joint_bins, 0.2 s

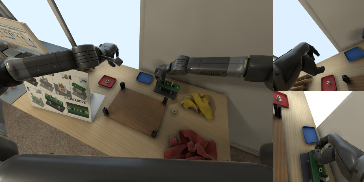R joints 91 39 -114 98 55 -39 54, 524 -127 98, -1 -1 -100, 90 44 -1, 18, tips 15 31 124, 24 61 125, 6 65 126, -10 40 65, -21 39 59. L joints 82 50 -86 122 30 -65 71, 515 130 252, 36 -7 -93, -91 21 -36, 26, tips 15 -18 125, 15 -75 126, 6 -43 74, -10 -40 66, -21 -39 60. Torso joints 345. Base. Head 2 55. Camera 70 3 625, 56 2 -83, 4 -100 0

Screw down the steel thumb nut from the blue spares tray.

117 118 143 135 98 70 206 7 128 129 128 128 128 128 128 128 128 128 128 127 129 128 127 128 128 128 128 128 128 128 69 128 128 128 128 128 128 128 128 128 128 128 128 128 128 128 127 128 128 128 128 128
